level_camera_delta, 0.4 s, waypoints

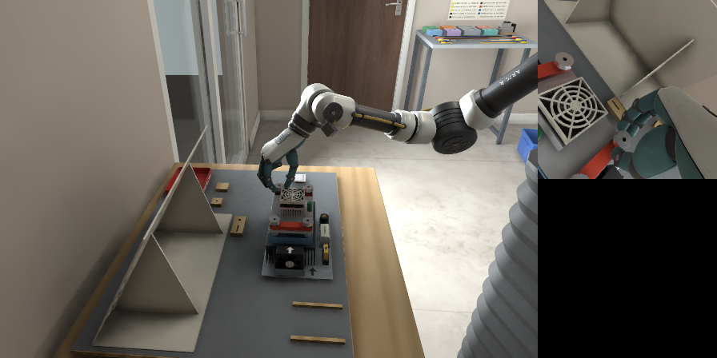R 14 512 817, 1 100 -1, -95 0 -30, 20, tips 16 29 124, 23 64 125, 7 64 125, -10 41 57, -22 41 52. Base. Camera 1466, -1 52 85, 100 2 0

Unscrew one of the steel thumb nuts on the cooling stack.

R499501499500597500501t500500500i500500500m500502500r500499502l501500502 B500500500
